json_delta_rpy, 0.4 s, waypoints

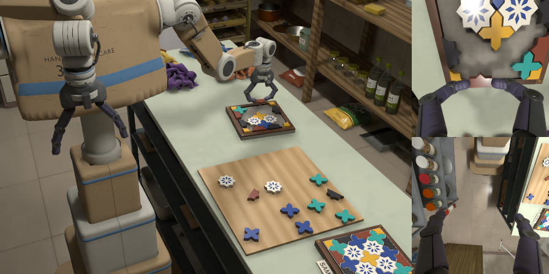R 401 -83 1239, 0 0 -100, 0 100 0, 126, tips 0 -74 146, 0 74 147. L -156 681 841, 0 0 -100, -19 -98 0, 35, tips 0 27 130, 0 -25 130. Base. Camera 1271 -207 1843, -74 34 -58, 41 91 0

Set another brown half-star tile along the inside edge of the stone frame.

{"right": {"position": {"x": -0.4, "y": 0.1, "z": 0.2}}, "left": {"position": {"x": 0.8, "y": -0.3, "z": -2.1}, "rotation": {"roll": 0.1, "pitch": 0.0, "yaw": -0.1}, "grip": 0.16, "thumb": {"thumb_x": 0.0, "thumb_y": -6.9, "thumb_z": -3.0}, "index": {"index_x": 0.0, "index_y": 10.0, "index_z": -4.0}}, "base": {"forward": 0.0, "left": 0.1, "turn_left": 0.0}}
